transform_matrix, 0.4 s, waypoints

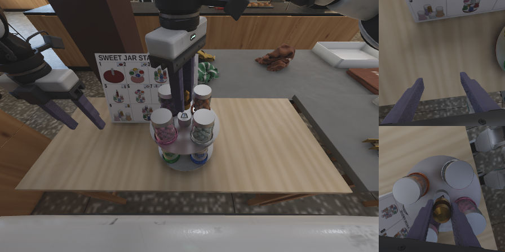R 401 15 264, 0 -1 -100, -89 46 0, 35. L 382 315 188, 0 0 -100, 0 -100 0, 76. Base. Head 0 53. Camera 145 0 494, 60 0 -80, 0 -100 0
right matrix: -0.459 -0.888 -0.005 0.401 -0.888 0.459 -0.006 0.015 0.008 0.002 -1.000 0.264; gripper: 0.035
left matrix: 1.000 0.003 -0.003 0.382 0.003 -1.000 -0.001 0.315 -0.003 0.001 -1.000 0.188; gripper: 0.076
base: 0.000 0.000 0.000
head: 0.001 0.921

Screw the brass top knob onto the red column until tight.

right matrix: -0.449 -0.894 -0.001 0.402 -0.894 0.449 -0.002 0.016 0.002 0.000 -1.000 0.248; gripper: 0.000
left matrix: 1.000 0.004 -0.003 0.382 0.004 -1.000 -0.001 0.315 -0.003 0.001 -1.000 0.189
